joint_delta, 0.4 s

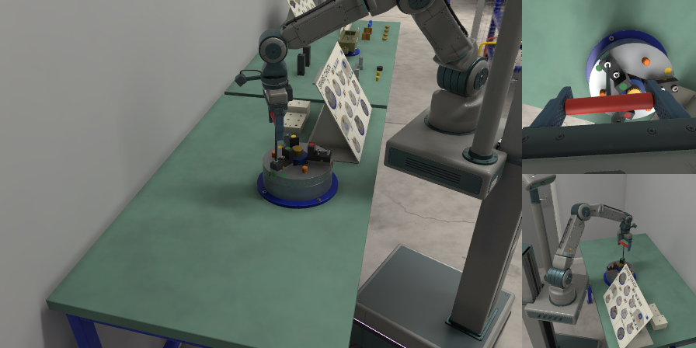R joints -78 39 -34 84 22 65 -9, 373 474 1075, -1 -2 -100, 76 -65 0, 95. Torso joints 595. Base. Camera -357 1366 1679, 56 -62 -55, -76 -65 -4

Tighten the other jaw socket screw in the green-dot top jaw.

R435529391506590520924490 T499 B500500500
